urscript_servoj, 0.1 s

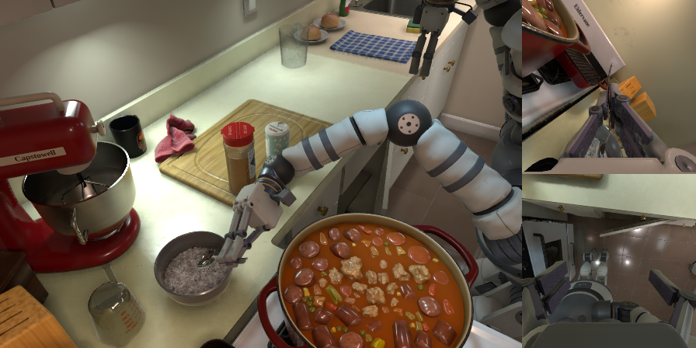R joints 168 28 79 80 -39 -115 59, 311 -139 247, 0 0 -100, 0 -100 0, 120. L joints 146 -10 -32 78 -64 -66 -6, 468 535 145, -12 99 -6, 58 12 81, 2. Torso joints 398. Camera 194 865 687, 40 -65 -64, -87 -49 -5
servoj([2.9400, 0.4808, 1.3865, 1.3947, -0.6842, -2.0145, 1.0354]) # right
rq_move(0) # right
servoj([2.5504, -0.1659, -0.5595, 1.3536, -1.1221, -1.1464, -0.1081]) # left
rq_move(251) # left
set_torso([0.398])

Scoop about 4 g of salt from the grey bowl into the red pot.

servoj([2.9369, 0.4824, 1.3854, 1.3979, -0.6848, -2.0113, 1.0352]) # right
servoj([2.4887, -0.1872, -0.5687, 1.3884, -1.1324, -1.2045, -0.0334]) # left
rq_move(254) # left
